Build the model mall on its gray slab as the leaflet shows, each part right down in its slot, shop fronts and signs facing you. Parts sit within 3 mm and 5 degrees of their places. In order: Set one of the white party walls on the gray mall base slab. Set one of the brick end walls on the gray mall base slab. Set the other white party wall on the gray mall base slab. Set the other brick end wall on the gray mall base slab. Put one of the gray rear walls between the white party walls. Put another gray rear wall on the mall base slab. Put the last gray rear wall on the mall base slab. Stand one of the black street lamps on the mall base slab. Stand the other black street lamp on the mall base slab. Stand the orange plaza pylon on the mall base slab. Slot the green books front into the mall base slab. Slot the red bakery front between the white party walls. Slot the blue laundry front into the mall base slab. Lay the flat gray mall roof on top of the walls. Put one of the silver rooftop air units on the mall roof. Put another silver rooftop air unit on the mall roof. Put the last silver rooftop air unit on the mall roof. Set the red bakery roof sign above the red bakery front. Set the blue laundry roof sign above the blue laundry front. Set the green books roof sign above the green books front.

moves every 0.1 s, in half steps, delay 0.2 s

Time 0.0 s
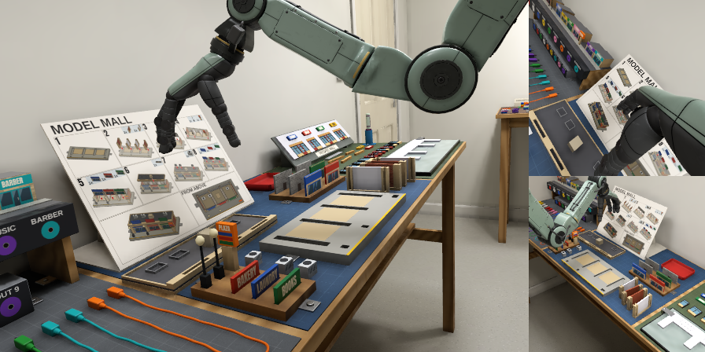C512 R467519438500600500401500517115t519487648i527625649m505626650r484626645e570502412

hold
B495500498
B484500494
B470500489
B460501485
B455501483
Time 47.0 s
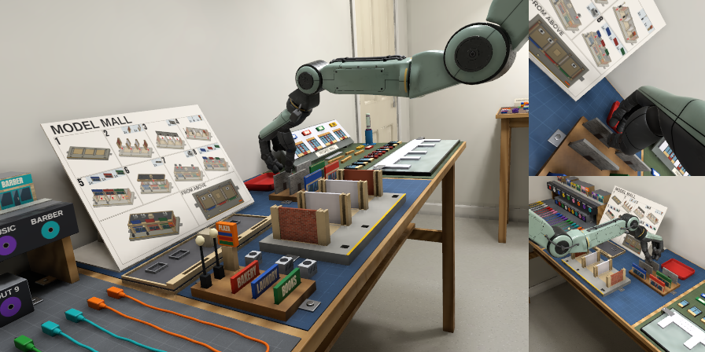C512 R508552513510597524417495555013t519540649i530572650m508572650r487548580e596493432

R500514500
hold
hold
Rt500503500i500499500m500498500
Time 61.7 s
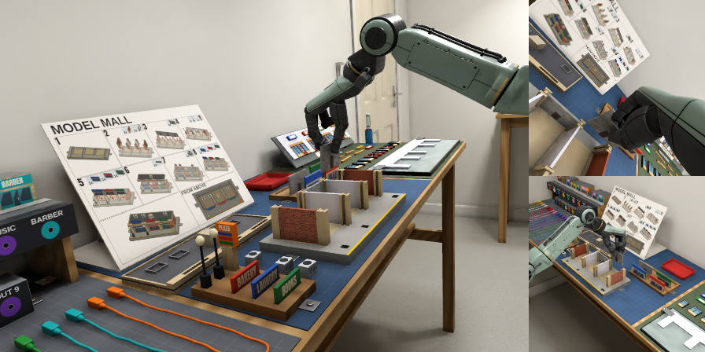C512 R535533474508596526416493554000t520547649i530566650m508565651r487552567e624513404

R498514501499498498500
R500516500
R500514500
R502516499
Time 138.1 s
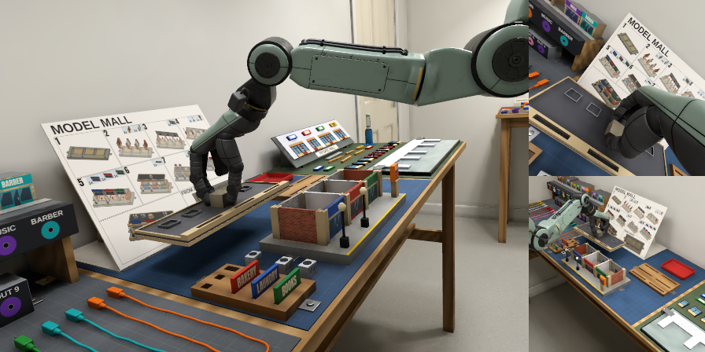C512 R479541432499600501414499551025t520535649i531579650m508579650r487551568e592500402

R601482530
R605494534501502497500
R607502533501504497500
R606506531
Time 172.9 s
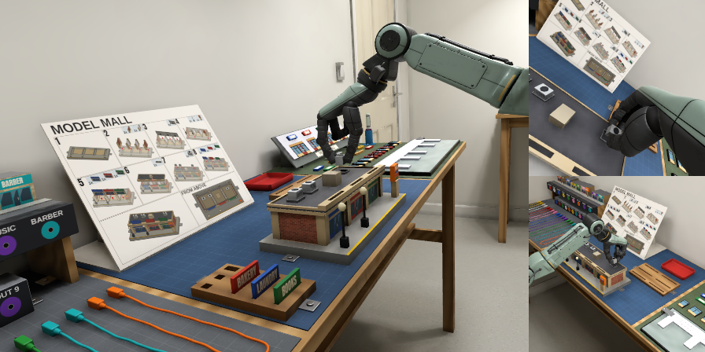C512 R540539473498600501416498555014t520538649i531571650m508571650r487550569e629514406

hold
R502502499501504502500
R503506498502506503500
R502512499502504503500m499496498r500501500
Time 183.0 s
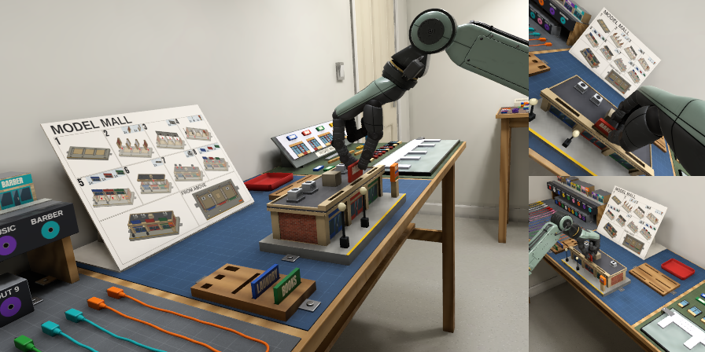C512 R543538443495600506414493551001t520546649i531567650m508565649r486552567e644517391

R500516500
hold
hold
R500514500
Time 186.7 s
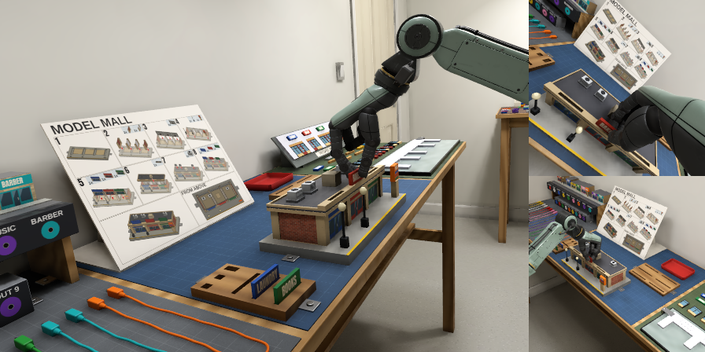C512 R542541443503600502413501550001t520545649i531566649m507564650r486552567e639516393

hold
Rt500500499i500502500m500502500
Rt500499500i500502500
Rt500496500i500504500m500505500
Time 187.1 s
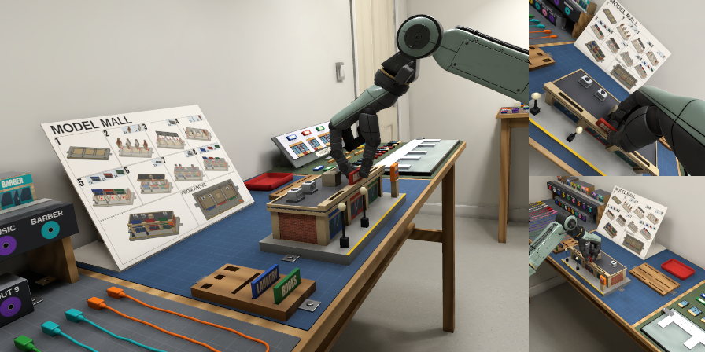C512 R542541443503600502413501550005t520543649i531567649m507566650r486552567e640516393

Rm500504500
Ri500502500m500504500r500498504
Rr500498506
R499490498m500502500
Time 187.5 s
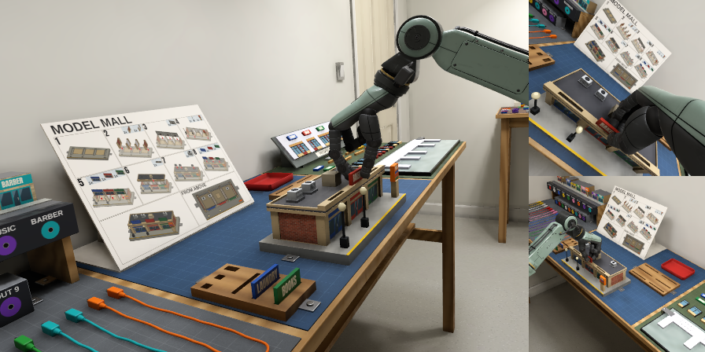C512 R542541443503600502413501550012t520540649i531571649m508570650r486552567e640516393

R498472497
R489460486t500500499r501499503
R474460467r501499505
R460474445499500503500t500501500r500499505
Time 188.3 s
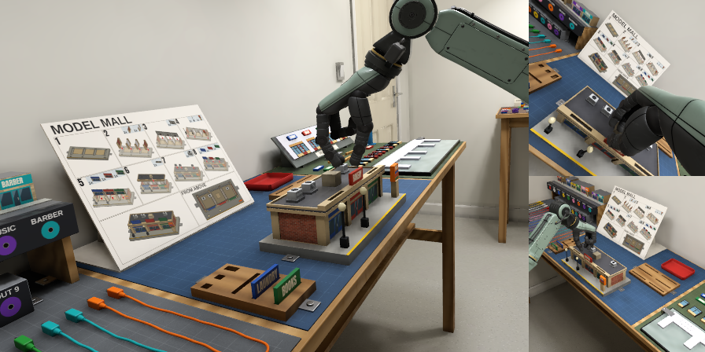C512 R532533429501600502414500551013t520540649i531571649m508572650r486548579e631515394

R435514414499502503500i500501501
R437520414499502503500
R437524417498502504500
R438530419498502504500
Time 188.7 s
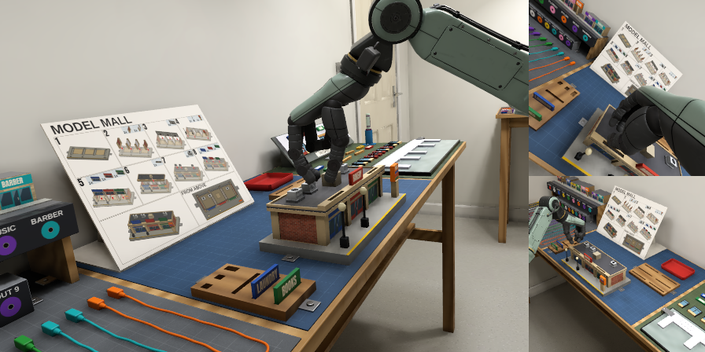C512 R517536410501600502415499552013t520540649i531572650m508572650r487548579e622514391

R438538419
R443542423499502503500
R448542431
R461538447
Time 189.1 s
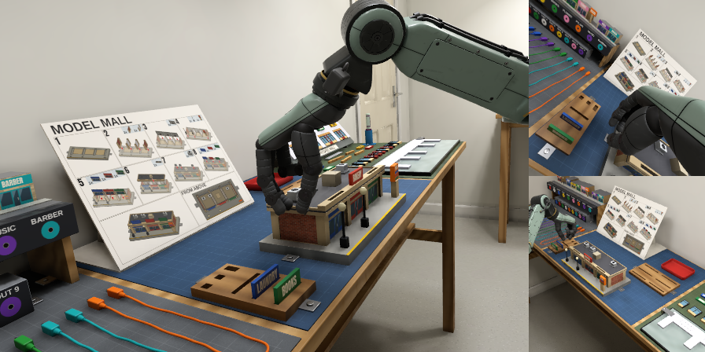C512 R503543391499600502416498554013t520540649i531573650m508572650r487548579e613511386

R477532468
R489522486499502503500
R496510498
R500502500498500501500
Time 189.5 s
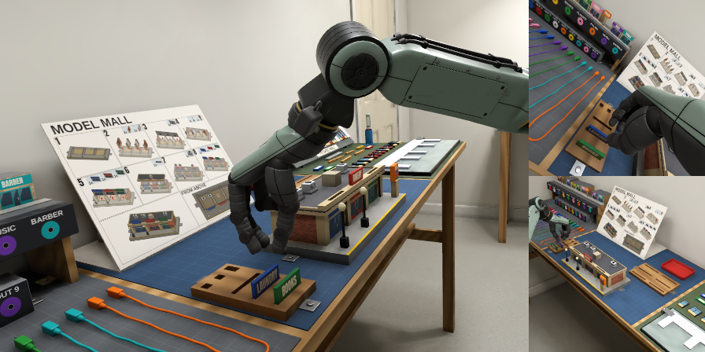C512 R496551381499600502416498554013t520540649i531572650m508572650r487548579e608509383

hold
hold
hold
hold
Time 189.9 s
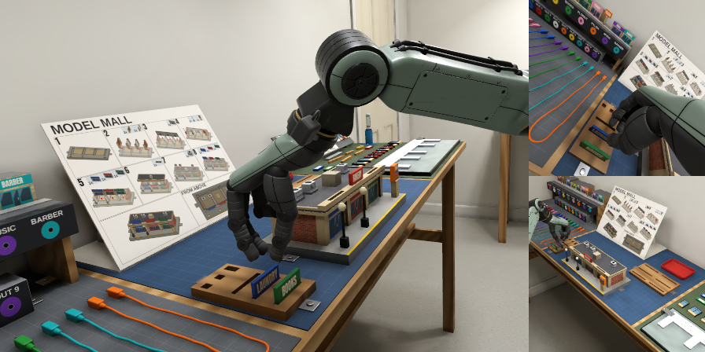C512 R496552381498600502416497555013t520540649i531572650m508572650r487548579e608509383

R499498503
hold
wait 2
R500510500
R500520500
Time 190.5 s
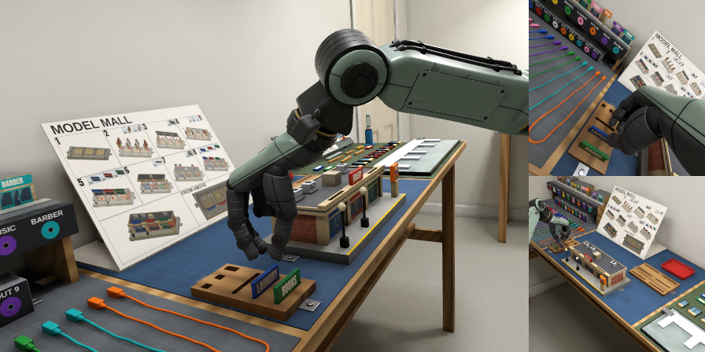C512 R496552381498600502416497555013t520540649i531572650m508572650r487548579e608509383

R502528499
R502532499500498500500
R500530500
R500526500
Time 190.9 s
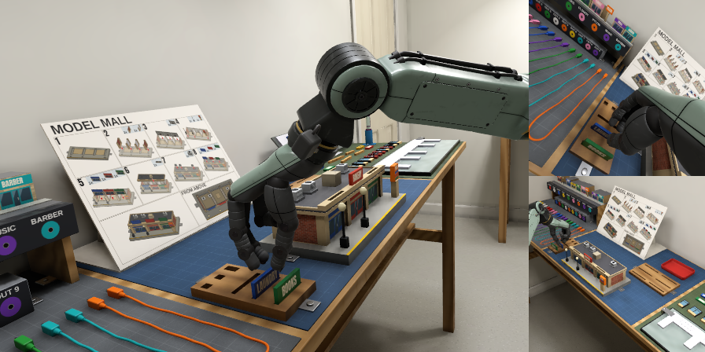C512 R496557381498600502416498554013t520540649i531572650m508572650r487548579e609509383

hold
R502504499
hold
Rt500504500i500495500m500497501
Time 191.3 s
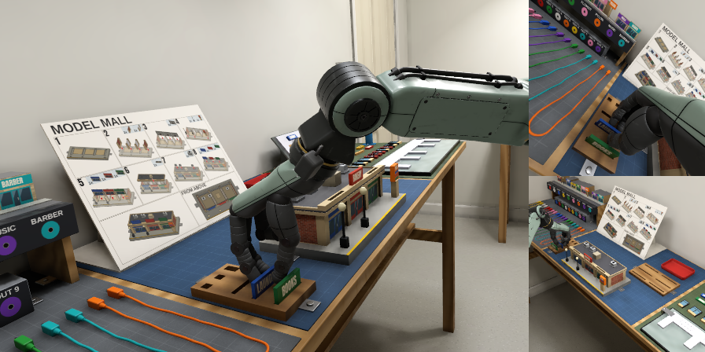C512 R496561381498600502416498554013t520540649i531572650m508572650r487548579e609509383

Rt500505500i500494500m500495501
Rt500505500i500493500m500495500
Rt500505500i500493499m500493499
Rt500502499i499497499m500498499
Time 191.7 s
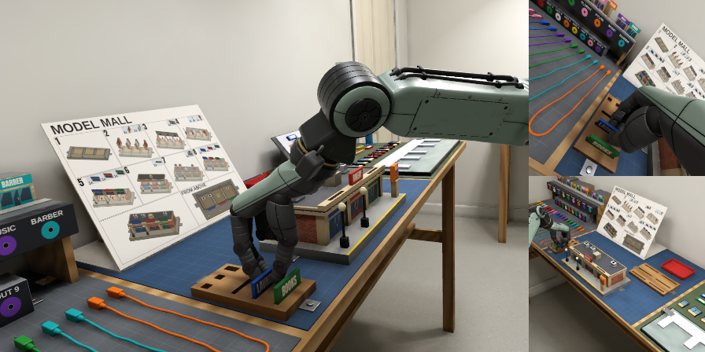C512 R496561381498600502416497554005t520544649i531567651m509568651r487548579e609509383

Rt500507497i499497498m499497498r500501499
Rt501513495i498495497m499496497r500500496
Rt501514495i499494497m499495497
Rt501512496r500500496
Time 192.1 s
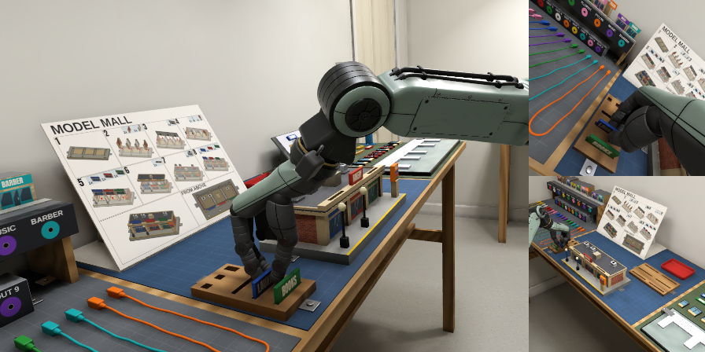C512 R496561381498600502416498554002t520545648i531566650m508566650r487549578e609509383

Rr500500497
Rr500500497
Rr500501497
hold
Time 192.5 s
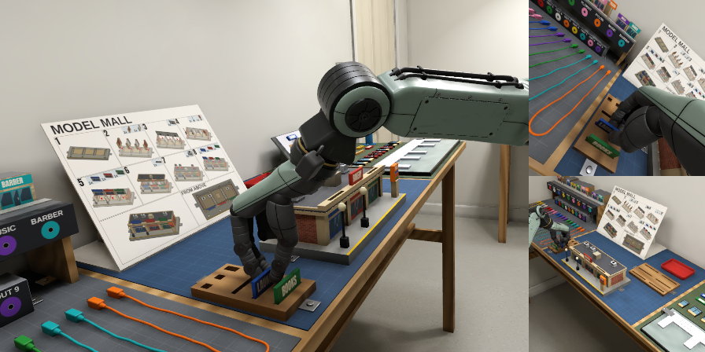C512 R496561381498600502416498554001t520546648i531566650m508566649r487548573e609509383

R500488500m500495498r500501497
R500468500
R503448505r500501497
R511434514
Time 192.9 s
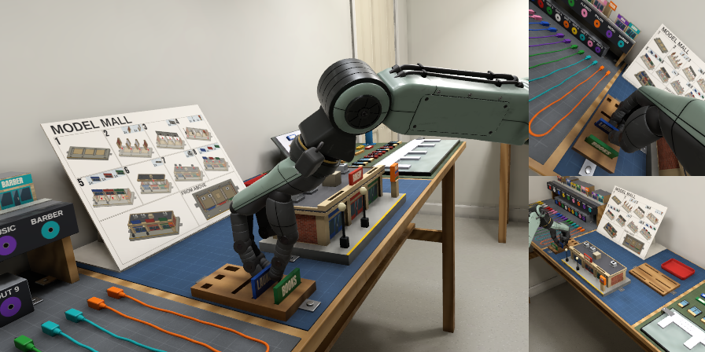C512 R496558381498600502416497554001t520546648i531566650m508566650r487550570e609509383

R524430530
R539432549500500500500r500501499
R550440563501500502500
R558446572
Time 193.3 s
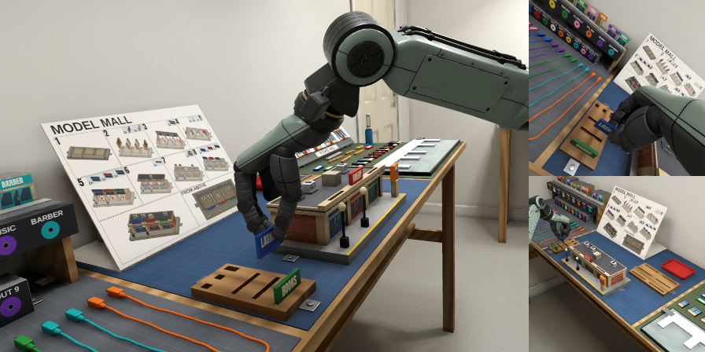C512 R501543387497600501416497554001t520546648i531566650m508566650r487551568e612511385

R562456577
R564470580502502499500
R567484581503502501500
R568496582
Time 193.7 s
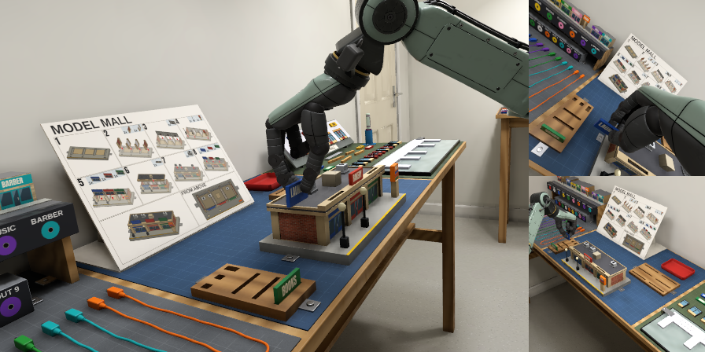C512 R514533404496600502416496555001t520546648i531566650m508566650r487551567e622514390

R561506575
R548510559
R531510537
R514508517
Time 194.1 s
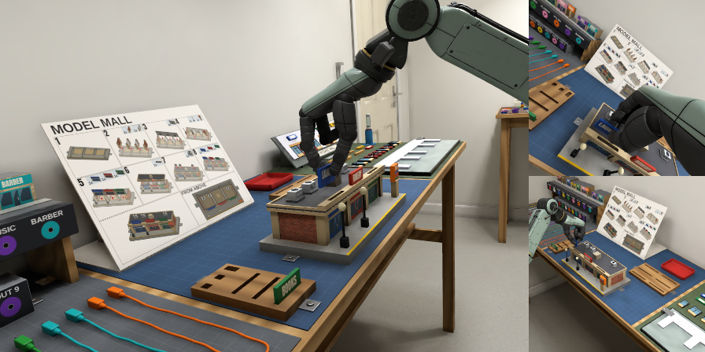C512 R527533420495600502416495555001t520546648i531566650m508566650r487551567e633516392

R503506505503500501500
hold
hold
R500500500
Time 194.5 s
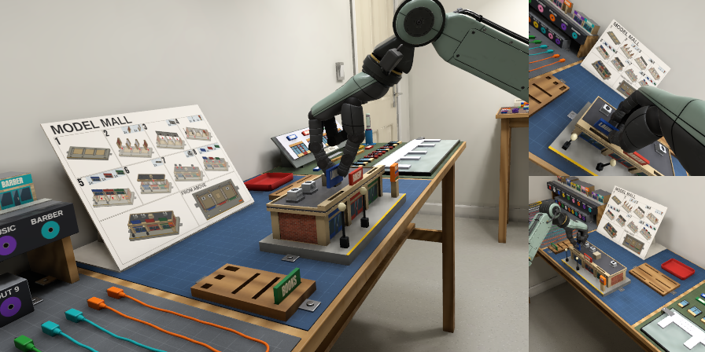C512 R529535422495600504416494555001t520546648i531566650m508566650r487551567e636516392

hold
hold
R499508498500502500500
R501516497500504500500
R502518499
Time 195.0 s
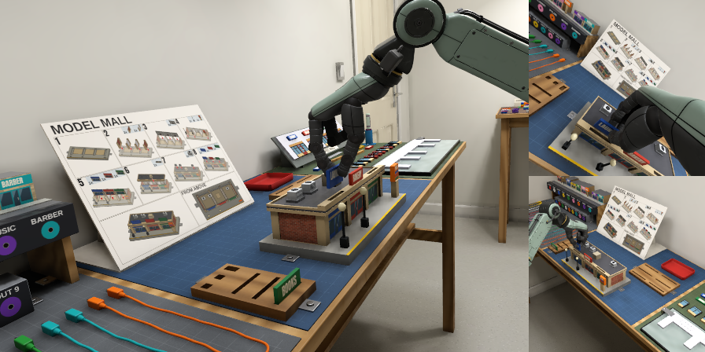C512 R529535422495600504417494555001t520546648i531566650m508566650r487551567e636516392

R500516500
R500516500
R500516500
R500516500
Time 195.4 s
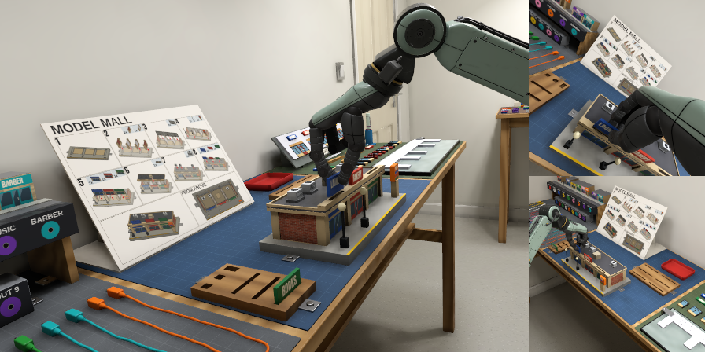C512 R529539422495600504417494556001t520546648i531566650m508566650r487551567e637516392

R500514500
R500508500t502512496
hold
hold
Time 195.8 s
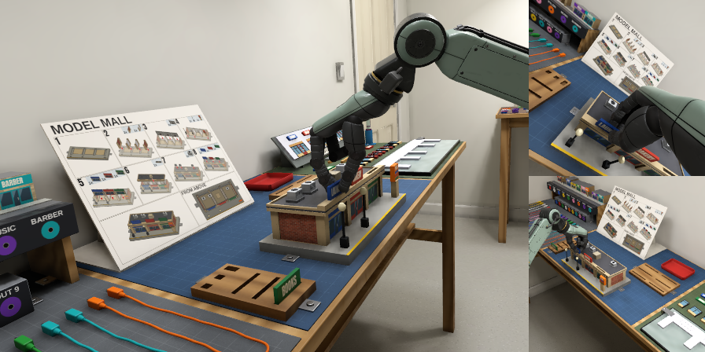C512 R529542422495600504417494556001t520546648i531566650m508566650r487551567e638516391

Rt501506498i499497499m500497499
Rt499500500i500499500m500499500
Rt500499500i500501500m500501500
hold
Rt500499500i500501500m500501500
Ri500502500m500502500
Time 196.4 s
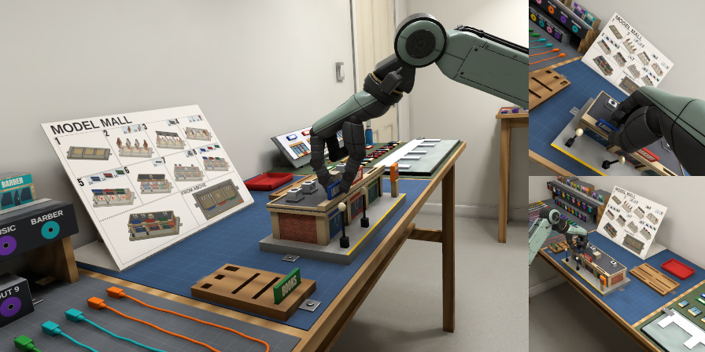C512 R529542422495600504417494556004t519544648i531567650m508567650r487551567e638516391

Rt500497500i500504500m500504500
Ri500503500m500503500
Ri500502500m500502500r500499504
Ri500501500m500501500r500499506
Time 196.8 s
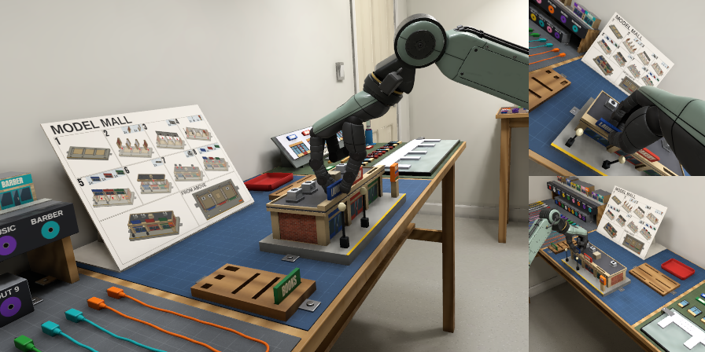C512 R529542422495600504417494556009t519542648i531570650m508570650r487551567e638516391

R499490498r500499506
R497474495t500499500i499501500r500499507
R487464480r500499506
R475464457r500499505
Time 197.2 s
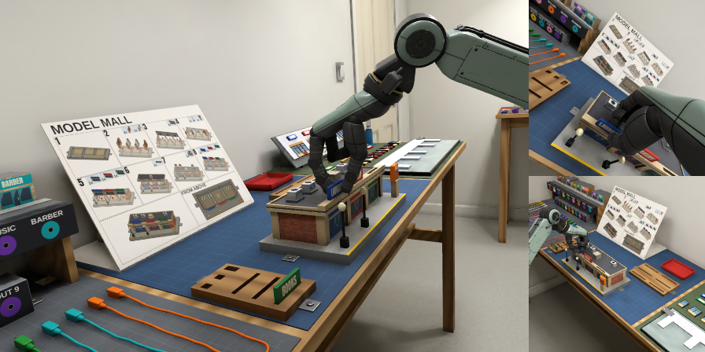C512 R529540421495600504417494556012t519541648i531571650m509572650r487550573e637516391

R463474436499500498500
R455490420
R450508411499498498500
R450524411
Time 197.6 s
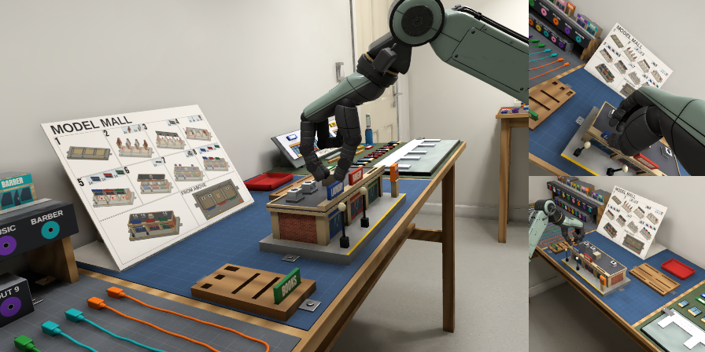C512 R522534411496600504418494556013t519540648i530572650m509572650r487549579e629515390

R452534414496498498500
R453542416
R454546422
R459550429
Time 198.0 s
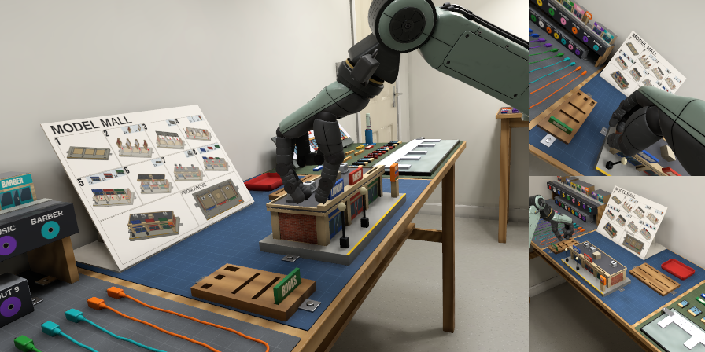C512 R512540391497600503417496555013t519540648i530572650m509572650r487549579e620513386

R470544446497498499500
R481536467
R491524487
hold
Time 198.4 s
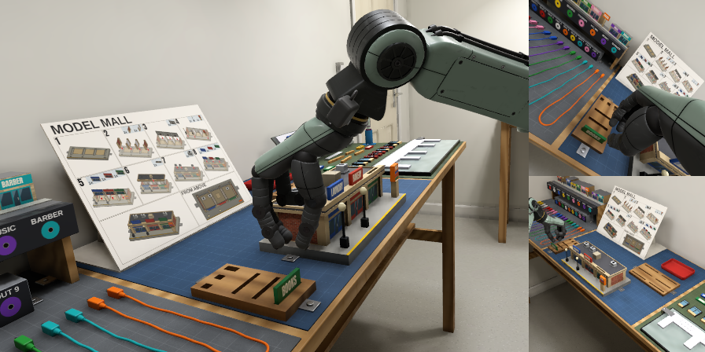C512 R504550377498600502416498555013t519540648i530572650m509572650r487549579e614511382

R500500500
hold
hold
R502508499
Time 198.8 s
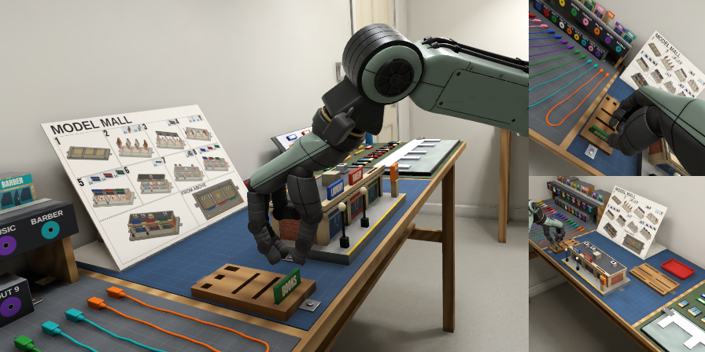C512 R503552376498600501416498555013t519540648i530572650m509572650r487549579e614511382

R502518499
R500528500
R501534502
R501530502
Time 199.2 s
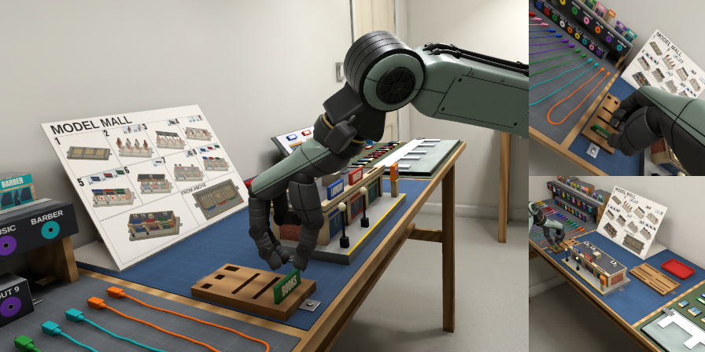C512 R503556376498600501416498555013t519540648i530572650m509572650r487549579e615511382

R502524499
R500514500
hold
hold
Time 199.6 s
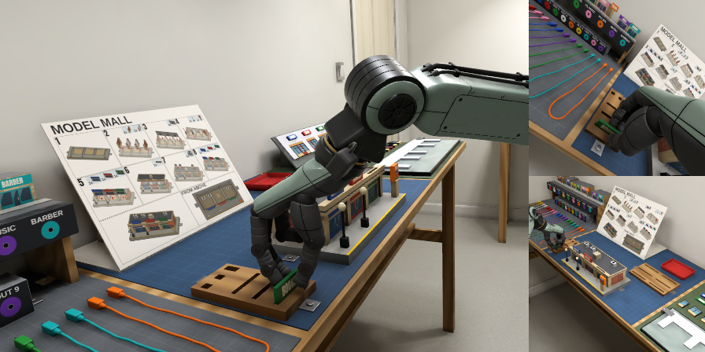C512 R503561376498600501416498555013t519540648i530572650m509572650r487549579e616511382

Rt500501500i500499500m500498500
Rt500504500i500496500m500495500
hold
Rt500504500i500496500m500495500
Rt500503500i500495500m500495500
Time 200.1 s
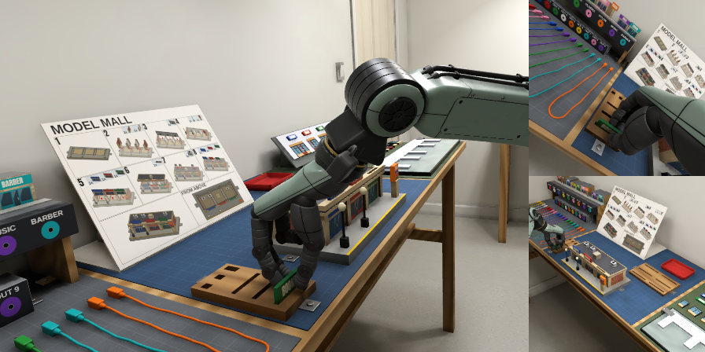C512 R503561376498600501416498555007t519543648i530569650m509568650r487549579e616512382

Rt500499500m500497500
Rt500501500i500499500
R502500499t501506498i500499499m499497498r500500499
Rt501512496i499498498m499495497r500500496
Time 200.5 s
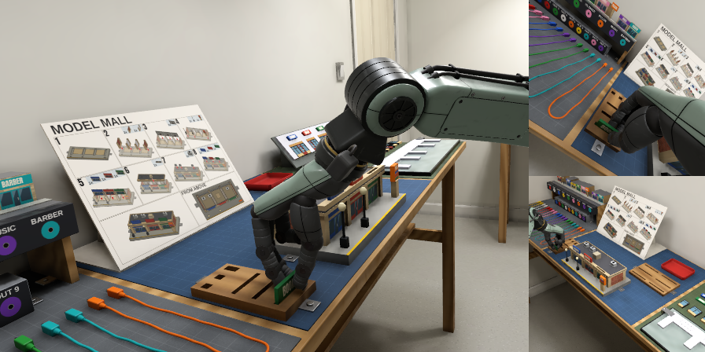C512 R503561376498600501416497555004t519542649i531565650m509565651r487549579e616511382

Rt501514496i499495498m499494497
R500500500t501512496r500500496
Rr500500497
Rr500500497
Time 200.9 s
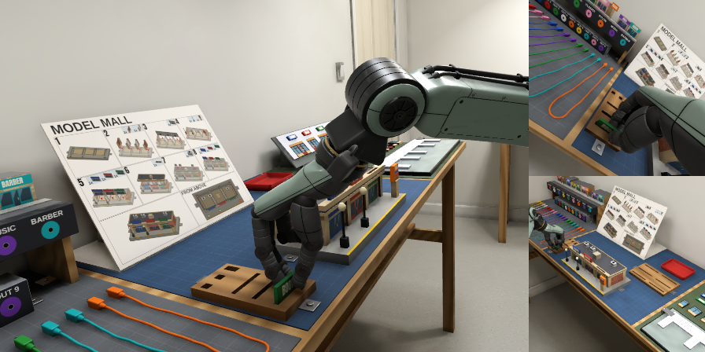C512 R503561376498600501416498555002t519545648i531566650m508566650r487549575e616512382

Rr500501497
hold
R500496500r500501497
R500480500
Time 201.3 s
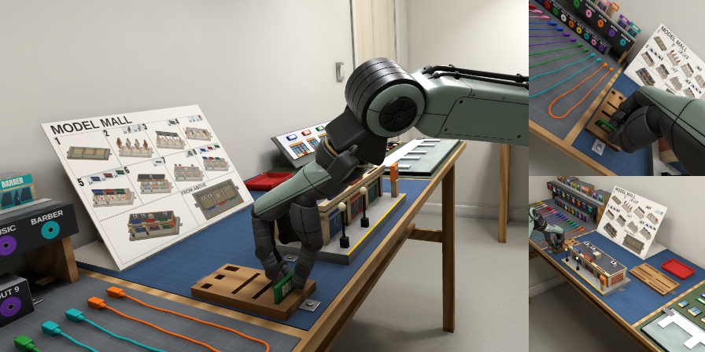C512 R503561376498600501416498555002t519545648i531566650m508566650r487550572e616512382

R501460502r500501497
R508444512
R516434525
R527436542
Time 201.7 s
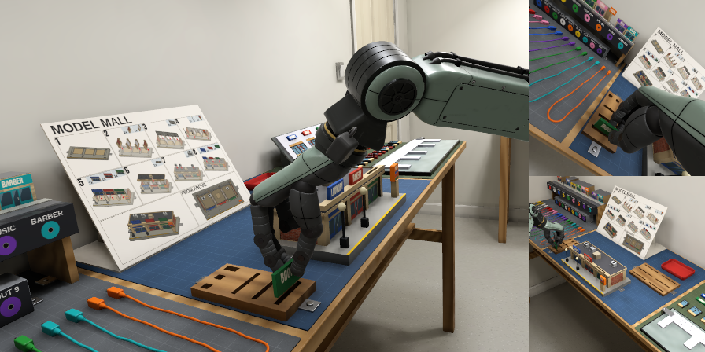C512 R504553377498600501416497555001t519545648i531566650m508566650r487551568e616512383

R536440560
R540442569
R542444573503500501500
R544446576
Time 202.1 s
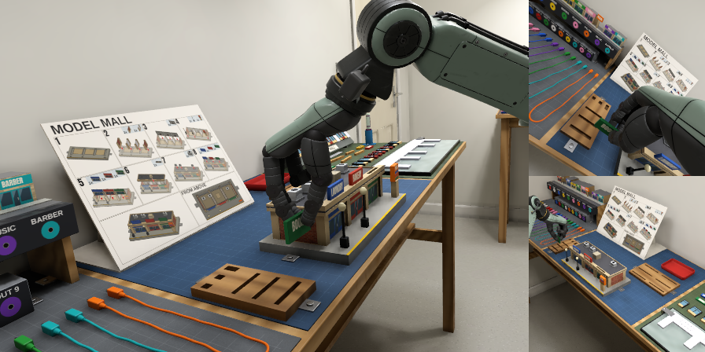C512 R511539389497600501416497555001t519545648i531566650m508566650r487551568e620513386

R547450577
R548458578
R548470581
R550482584
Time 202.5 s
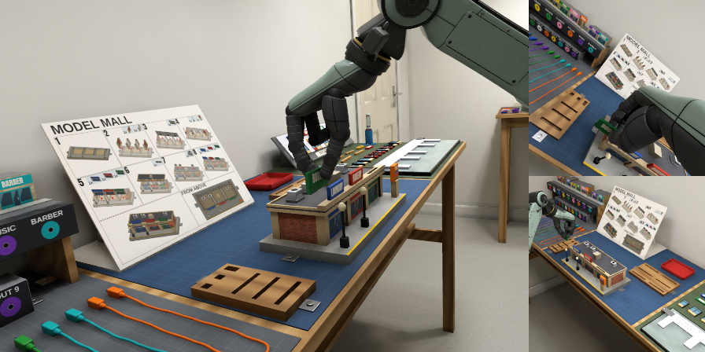C512 R521528406497600502416496554001t519545648i531566650m508566650r487551568e626514390

R553492585
R554498587501500502500
R552502588
R552504588
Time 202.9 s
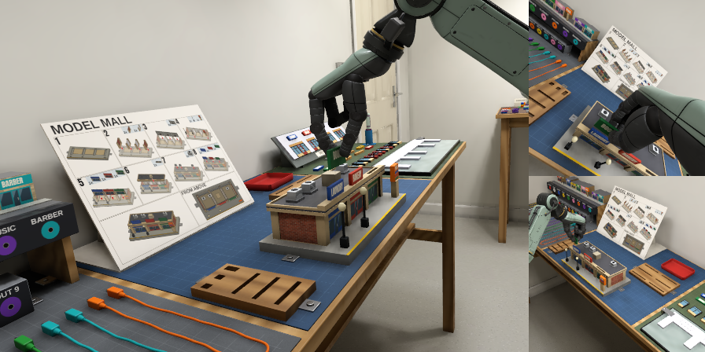C512 R534526427496600502416496554001t519545648i531566650m508566650r487551568e633516393

R554506587
R554508587503502501500
R553512585
R550518582
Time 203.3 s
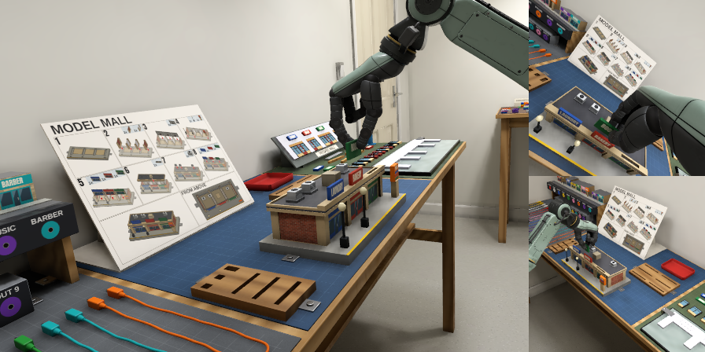C512 R545527444495600502416495554001t519545648i531566650m508566650r487551568e639516394

R546524578
R536528563
R527526545
R515518524
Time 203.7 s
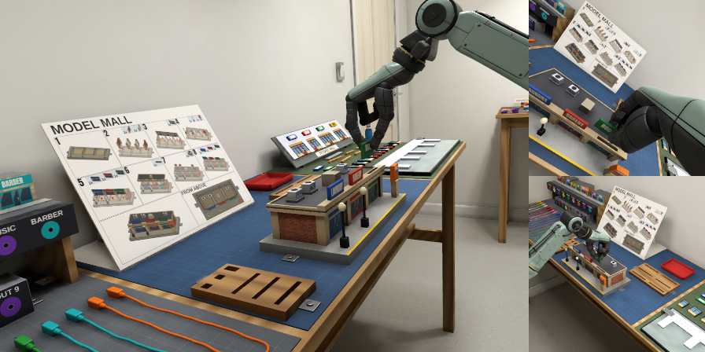C512 R555533462495600502416495555001t519545648i531566650m508566650r487551568e641516395

R506510506
hold
R500502500
hold
